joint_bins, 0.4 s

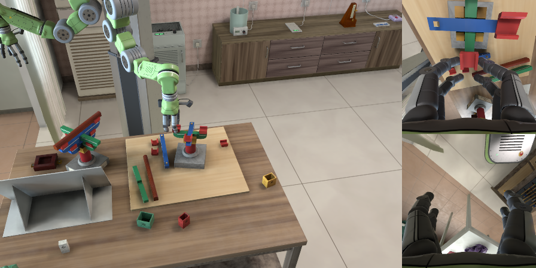R joints 48 -39 84 73 107 163 -31, 299 -436 1016, 0 0 -100, 0 100 0, 126, tips 18 -74 147, 18 74 147, -18 74 147, -18 -74 147. L joints 72 -32 80 62 125 140 -94, 190 539 968, -1 0 -100, 84 53 0, 28, tips 19 22 147, 18 -23 147, -18 -18 145, -18 18 145. Torso joints 796. Base. Camera 1084 1368 1937, -61 -46 -64, -60 80 0

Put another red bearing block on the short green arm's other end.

128 128 128 128 128 128 128 255 128 128 128 128 128 128 128 128 128 128 128 128 128 129 128 127 128 128 128 56 128 132 129 128 123 129 128 129 128 128 127 128 128 128 128 128
